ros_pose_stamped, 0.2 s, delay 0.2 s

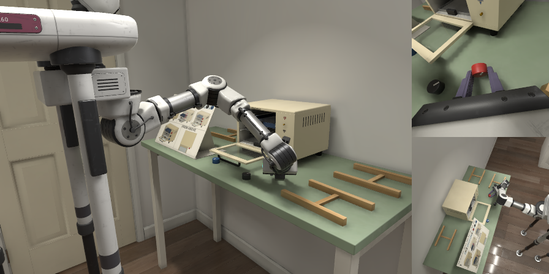R 743 -166 27, 59 58 -56, 71 -71 0, 32. Base. Camera -22 -829 430, 54 80 -25, 82 -57 -4
pose: {position: {x: 0.7432, y: -0.1660, z: 0.0274}, orientation: {x: -0.817, y: -0.337, z: -0.433, w: 0.179}}
gripper: {position: 0.0321}
base: {forward: 0.0000, left: 0.0000, turn_left: 0.000}

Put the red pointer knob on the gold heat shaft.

pose: {position: {x: 0.7732, y: -0.1392, z: 0.0969}, orientation: {x: -0.861, y: -0.235, z: -0.448, w: 0.058}}
gripper: {position: 0.0000}
base: {forward: 0.0001, left: 0.0000, turn_left: 0.000}
